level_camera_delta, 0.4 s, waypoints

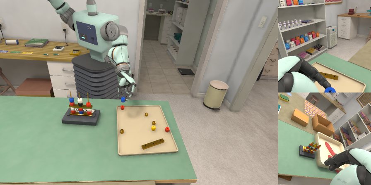R -503 62 917, 0 100 0, -56 0 -83, 81, tips 13 -10 103, 18 89 104, 3 90 105. L -32 387 569, -25 76 -60, -92 0 39, 6, tips 13 -26 104, 13 -53 105, 6 -37 54. Base. Camera 536, 5 53 85, 100 -9 0

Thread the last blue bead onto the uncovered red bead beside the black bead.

R500500500 L411477530501519500494t501493498i501507498m500500500 B500500500
